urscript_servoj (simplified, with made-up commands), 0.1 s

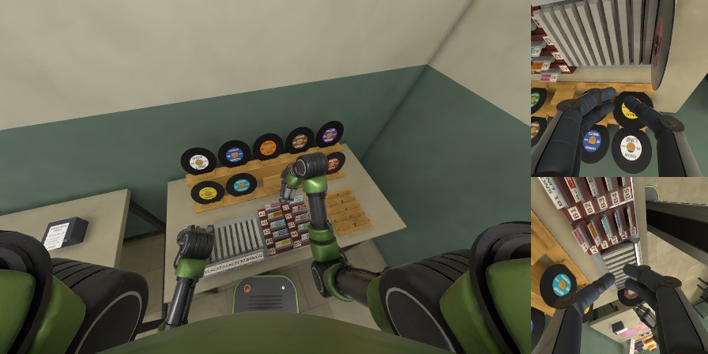R joints -12 5 126 10 -102 -160, 441 -79 324, -25 28 -93, -97 -8 24, 12, tips 0 -15 145, 12 14 147, -12 14 147. L joints -10 -36 139 -39 -86 -69, 334 246 236, 49 -9 -87, -3 99 -12, 11, tips 0 15 145, 12 -13 146, -12 -14 146. Torso joints 823. Base. Camera 102 0 974, 56 -1 -83, -2 -100 0
right: servoj([-0.2083, 0.0910, 2.1926, 0.1756, -1.7782, -2.7936])
right: rq_move(232)
right: set_thumb([0.000, -0.015, 0.145])
right: set_index([0.012, 0.014, 0.147])
right: set_middle([-0.012, 0.014, 0.147])
left: servoj([-0.1777, -0.6365, 2.4333, -0.6772, -1.4964, -1.2032])
left: rq_move(232)
left: set_thumb([0.000, 0.015, 0.145])
left: set_index([0.012, -0.013, 0.146])
left: set_middle([-0.012, -0.014, 0.146])
set_torso([0.823])
set_base([0.000, 0.000, 0.0000])

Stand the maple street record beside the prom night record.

right: set_thumb([0.000, -0.014, 0.145])
right: set_index([0.012, 0.013, 0.147])
left: servoj([-0.1576, -0.4430, 2.3901, -0.5854, -1.5132, -1.4627])
left: rq_move(231)
left: set_thumb([0.000, 0.015, 0.146])
